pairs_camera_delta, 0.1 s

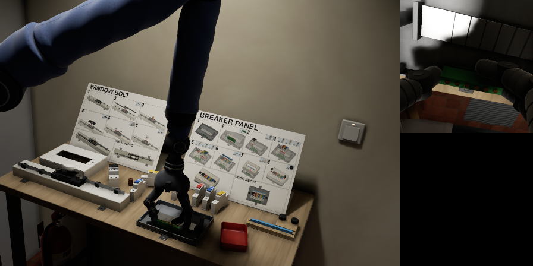R -103 280 1318, -13 95 29, 96 19 -19, 55, tips 0 -41 176, 15 20 174, -15 54 178. Base. Camera 829, 9 -91 -40

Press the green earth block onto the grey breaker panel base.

position x=-1 y=+3 z=+2 grip=-15 thumb thumb_x=+0 thumb_y=+23 thumb_z=-6 index index_x=+0 index_y=+0 index_z=+0 middle middle_x=+0 middle_y=-35 middle_z=-5
